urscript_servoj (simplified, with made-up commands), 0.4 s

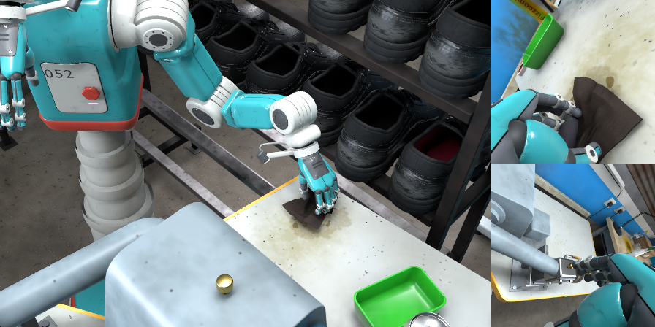R joints 139 9 -85 82 -86 96 -107, 344 34 1108, 0 0 -100, 100 0 0, 63, tips 10 -8 81, 14 69 82, 3 70 83, -8 70 80, -19 69 68. L joints -7 15 58 118 30 -82 -9, 211 405 771, 2 1 -100, -83 -56 -2, 28, tips 10 -13 82, 14 -50 83, 3 -50 82, -8 -45 80, -18 -46 72. Torso joints 280. Camera 868 286 1550, -69 0 -72, 0 100 1
right: servoj([2.4209, 0.1631, -1.4831, 1.4267, -1.5060, 1.6829, -1.8704])
right: rq_move(0)
right: set_thumb([0.010, -0.008, 0.081])
right: set_index([0.014, 0.069, 0.082])
right: set_middle([0.003, 0.070, 0.083])
right: set_ring([-0.008, 0.070, 0.080])
right: set_little([-0.019, 0.069, 0.068])
left: servoj([-0.1298, 0.2608, 1.0097, 2.0517, 0.5219, -1.4370, -0.1575])
left: rq_move(143)
left: set_thumb([0.010, -0.013, 0.082])
left: set_index([0.014, -0.050, 0.083])
left: set_middle([0.003, -0.050, 0.082])
left: set_ring([-0.008, -0.045, 0.080])
left: set_little([-0.018, -0.046, 0.072])
set_torso([0.280])

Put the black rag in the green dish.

right: servoj([2.4204, 0.1612, -1.4836, 1.4239, -1.5066, 1.6826, -1.8715])
left: servoj([-0.1380, 0.2252, 0.8823, 2.1494, 0.4285, -1.4483, -0.0344])
left: rq_move(142)
left: set_thumb([0.010, -0.012, 0.082])
